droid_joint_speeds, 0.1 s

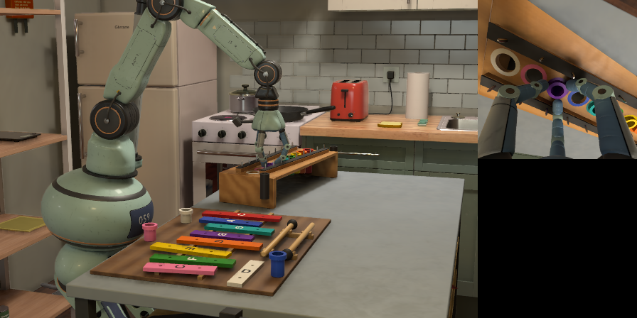R joints -8 14 109 -1 49 -71, 431 62 103, 1 0 -100, 18 98 0, 34, tips 0 -25 146, 21 12 146, -22 13 146. Torso joints 265. Base. Camera 1011 -1837 483, -33 93 -19, 94 33 -1

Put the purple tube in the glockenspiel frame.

[0.08, -0.19, -0.08, 0.02, 0.26, -0.09, 0.64, 0.000, 0.000, 0.000, 0.017, 0.005, 0.002, -0.018, 0.004, 0.002, 0.000, 0.000, 0.000, 0.00]
